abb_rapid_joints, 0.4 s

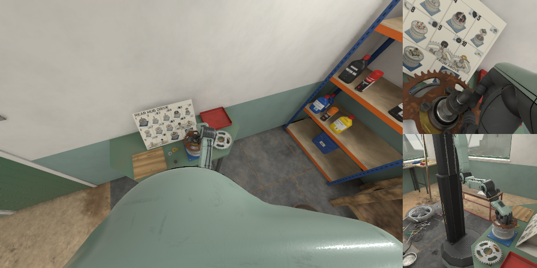R joints 20 6 96 10 -66 -17, 599 -136 144, 1 0 -100, 100 -8 1, 1, tips 22 40 129, 24 68 131, 8 52 89, -14 48 80. Torso joints 826. Base. Head -14 58. Camera 98 -17 993, 52 -13 -85, -24 -97 0
MoveAbsJ [20.2,5.7,96.1,10.2,-65.8,-17.0], vmax, fine, tool0;
g_MoveTo 0.8;
Set_thumb [22.3,40.1,128.5];
Set_index [24.5,68.0,131.0];
Set_middle [7.5,51.9,89.0];
Set_ring [-13.6,48.2,79.7];
Set_torso [826.4];
Set_base [0.0,0.0,0.0];
Set_head [-13.9,57.7];

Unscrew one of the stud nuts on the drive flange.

MoveAbsJ [25.5,11.1,89.1,27.1,-74.7,-48.2], vmax, fine, tool0;
g_MoveTo 0.4;
Set_thumb [23.4,50.2,124.3];
Set_index [26.6,59.8,125.7];
Set_middle [8.2,52.0,83.8];
Set_ring [-13.6,48.2,75.0];
